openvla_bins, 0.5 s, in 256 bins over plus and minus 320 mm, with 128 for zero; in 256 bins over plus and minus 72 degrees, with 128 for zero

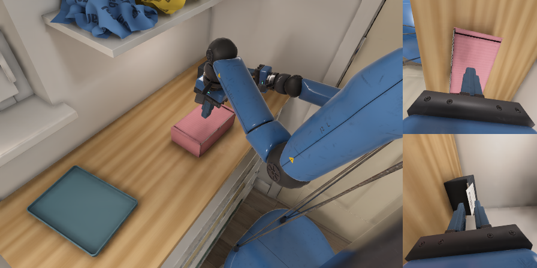R 157 -241 1041, -82 -31 49, -10 -76 -65, 24. L 16 -68 823, -16 61 78, -78 -57 28, 0. Base. Camera 674, 6 -68 -73

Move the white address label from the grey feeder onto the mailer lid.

118 124 134 131 126 131 0 109 131 117 134 123 135 0 128 128 128
